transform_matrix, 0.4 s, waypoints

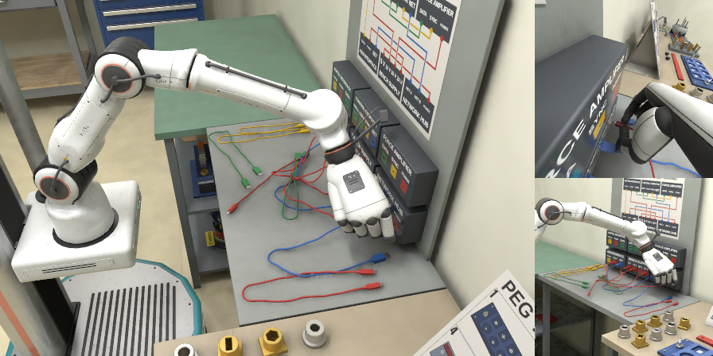R 772 -277 53, 38 10 -92, 0 -99 -11, 0, tips 23 54 154, 27 79 156, 9 64 88, -14 61 79, -31 60 72. Base. Camera 428 -953 775, 11 78 -62, 99 -16 -3
matrix: 0.926 -0.004 0.376 0.772 -0.044 -0.994 0.099 -0.277 0.374 -0.109 -0.921 0.053; gripper: 0.000; thumb: 0.023 0.054 0.154; index: 0.027 0.079 0.156; middle: 0.009 0.064 0.088; ring: -0.014 0.061 0.079; little: -0.031 0.060 0.072
base: 0.000 0.000 0.000

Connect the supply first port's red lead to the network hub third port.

matrix: 0.926 -0.003 0.376 0.780 -0.044 -0.994 0.099 -0.277 0.374 -0.109 -0.921 0.054; thumb: 0.025 0.065 0.148; index: 0.029 0.068 0.149; middle: 0.009 0.064 0.089; ring: -0.014 0.062 0.079; little: -0.031 0.060 0.071
